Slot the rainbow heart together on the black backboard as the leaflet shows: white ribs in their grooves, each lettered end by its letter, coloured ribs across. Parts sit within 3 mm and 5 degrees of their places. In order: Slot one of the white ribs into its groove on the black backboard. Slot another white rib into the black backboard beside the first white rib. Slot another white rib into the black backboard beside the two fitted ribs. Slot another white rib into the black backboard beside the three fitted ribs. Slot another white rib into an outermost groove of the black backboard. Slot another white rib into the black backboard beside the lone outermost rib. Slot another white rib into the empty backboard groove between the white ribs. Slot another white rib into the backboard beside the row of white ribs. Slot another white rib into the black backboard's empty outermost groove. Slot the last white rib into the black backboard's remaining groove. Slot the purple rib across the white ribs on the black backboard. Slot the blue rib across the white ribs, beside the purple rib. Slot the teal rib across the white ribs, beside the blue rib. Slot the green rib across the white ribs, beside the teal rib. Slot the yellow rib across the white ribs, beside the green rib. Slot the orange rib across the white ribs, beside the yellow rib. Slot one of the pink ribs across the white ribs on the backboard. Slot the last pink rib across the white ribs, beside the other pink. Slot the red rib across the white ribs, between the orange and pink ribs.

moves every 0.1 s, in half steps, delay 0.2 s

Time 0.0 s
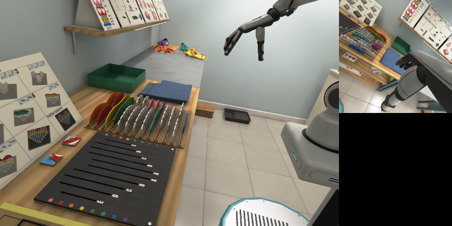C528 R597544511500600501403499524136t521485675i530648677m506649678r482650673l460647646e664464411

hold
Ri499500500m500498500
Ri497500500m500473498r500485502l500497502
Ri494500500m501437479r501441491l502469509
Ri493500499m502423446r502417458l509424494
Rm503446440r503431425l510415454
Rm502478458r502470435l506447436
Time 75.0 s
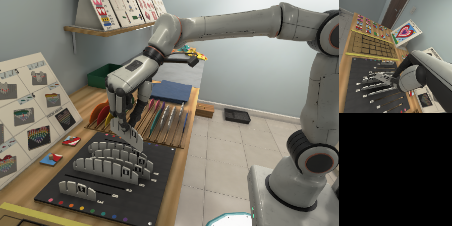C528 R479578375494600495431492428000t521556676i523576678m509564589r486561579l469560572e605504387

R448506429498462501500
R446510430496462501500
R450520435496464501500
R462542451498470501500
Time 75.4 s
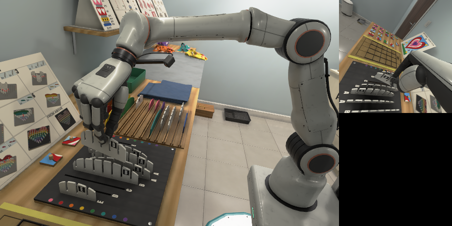C528 R467579359496600494454492412000t521556676i523576678m509564589r486561579l469560572e586511387

R478562469498478501500
R491562489496488501500
R499548498
R504522502498500501500
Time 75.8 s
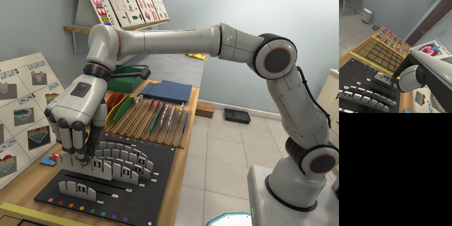C528 R460590349498600492473492404000t521556676i523576678m509564589r486561579l469560572e569522385

hold
hold
R501498502
hold
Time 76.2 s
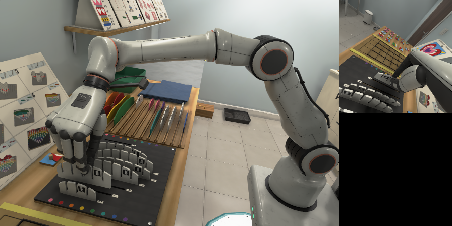C528 R460595349498600491474491404000t521556676i523576678m509564589r486561579l469560572e567523385

hold
R504496502
hold
R502496503
R501496502
hold
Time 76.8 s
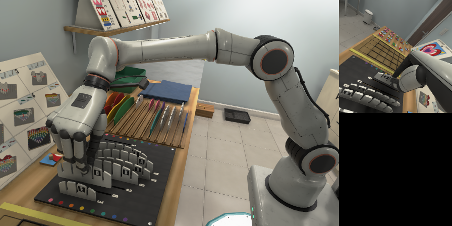C528 R460594349498600491474491404000t521556676i523576678m509564589r486561579l469560572e568523385

hold
R503508500
R503516500502500499500
R502520499500500497500
R500518500500502497500
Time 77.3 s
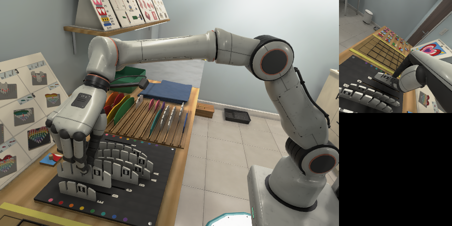C528 R460595349498600491474491404000t521556676i523576678m509564589r486561579l469560572e567523385

R501516502
R503512500
R498506501
R497502502
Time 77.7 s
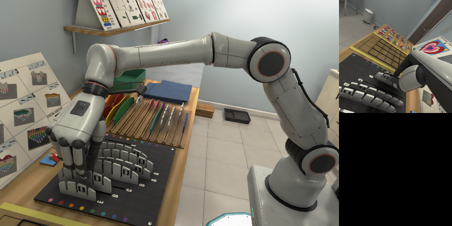C528 R460599349500600492473492404000t521556676i523576678m509564589r486561579l469560572e566525385

R500500503500500503500
R504504502501500504500
R506504501501500504500
R507504500501500504500
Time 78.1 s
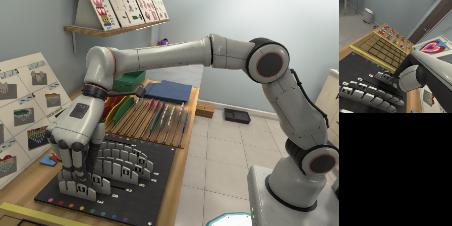C528 R459601349499600492473492404000t522556676i523576678m509564589r486561579l469560572e566525385

hold
hold
hold
Rt501507498i501493498
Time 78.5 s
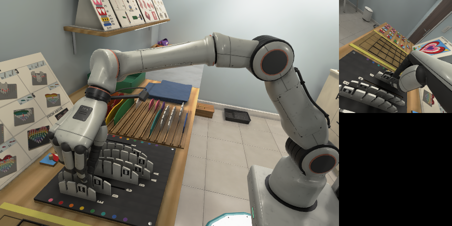C528 R460602349496600493473492404000t522556676i523576678m509564589r486561579l469560572e567523385

Rt501500500i500499500
R503496500t500499500i500501500
Rt500498500i500501500
R501494502t500498500i500502500
R502490503i499502500
R502486503t500499500
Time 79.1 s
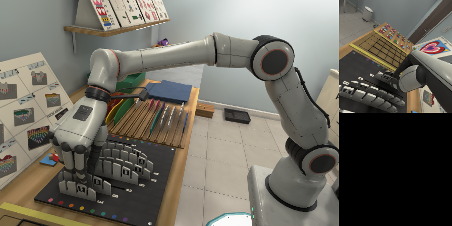C528 R460602349496600493473492404000t521554676i523577678m509564589r486561579l469560572e568523385

R503484500i499503500m500500503r500499502l500499502
Ri500503500m500498510r500497509l501497507
R503494500t500499500m500499506r500498506l501498505
Ri500501500m499499509r500496506l501498508
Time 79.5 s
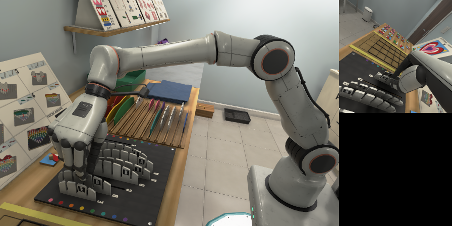C528 R460600349496600493473492404000t521552677i523580678m510564591r486560581l469559573e568523385

Rm499501505r500497505l501499506
R501494502m500500503
R502472503m500500503r500500503
R506448508500504500500r500501502l500500501
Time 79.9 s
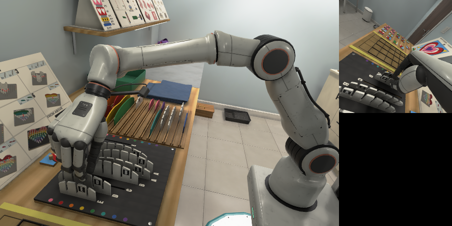C528 R460599349496600493473492404000t521551676i523581678m509563601r486556590l470556583e568523385

R521444534500518500500r500501502
R538458562500530500500m500499502r500501502
R547472580498534501500
R550484585498536501500
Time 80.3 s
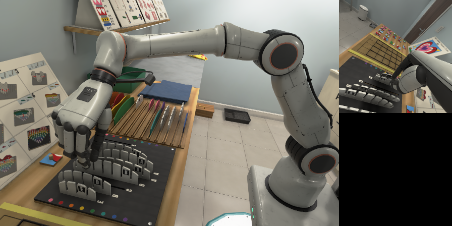C528 R462590354496600493465492407000t521552676i523581678m509563604r486556593l469556584e572519386

R549494586500536500500m500500501
R550496585502534499500
R549498583502534499500
R549498583502534499500
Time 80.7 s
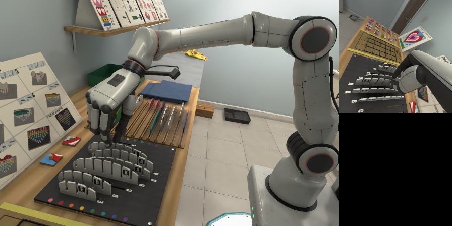C528 R472588373493600493441490420000t521552676i523581678m509562605r486557593l469556584e590509389

R549498583502534499500
R550498585502536499500
R549498583502534499500
R547498585502534499500
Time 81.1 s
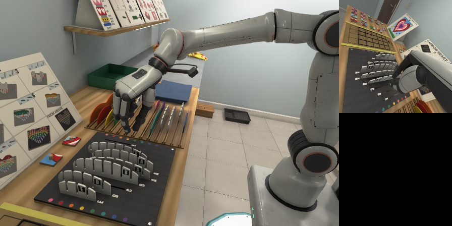C528 R483587391491599494422490439000t521551676i523581678m509562606r486557593l469556584e605504389

R546498583503534498500
R546498583503534498500
R547498585502534499500
R549500586502536499500
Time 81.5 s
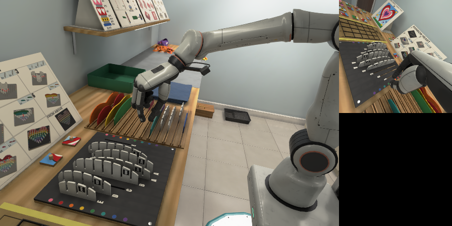C528 R492587407491599496409490459000t521551676i523581678m509562606r486557593l469556584e617502387

R547500585503536498500
R546500583503534498500
R546500583502534499500
R546504583502534499500
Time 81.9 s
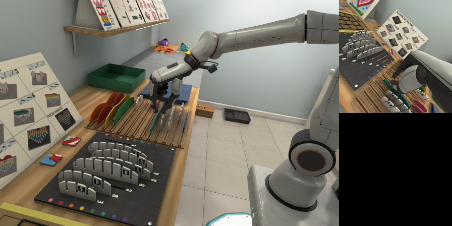C528 R503588428490599498401490488000t521551676i523581678m509562606r486557593l469556584e624501384

R548512582503536498500
R543518575503534498500
R530524555503526498500
R517526532503516498500
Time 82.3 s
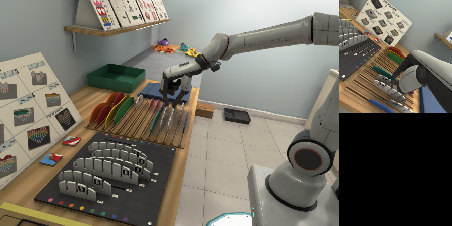C528 R512589444489599500401489511000t521551676i523581678m509562606r486557593l469556584e628501381

R507516512503508498500
R501504504
R500500500503500500500
R500500500
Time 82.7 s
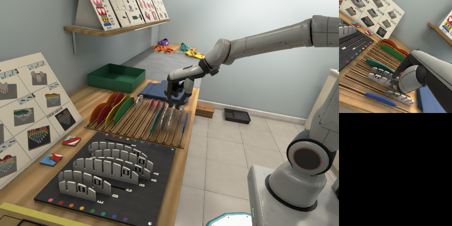C528 R517594453490600502404490526000t521551676i523581678m509562606r486557593l469556584e628501381

hold
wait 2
R499500498
hold
hold
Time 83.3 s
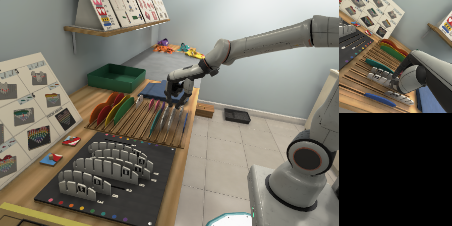C528 R517594453490599503404490525000t521551676i523581678m509562606r486557593l469556584e628501381

hold
R502506499
R500512500499500498500
R500520500
R500526500
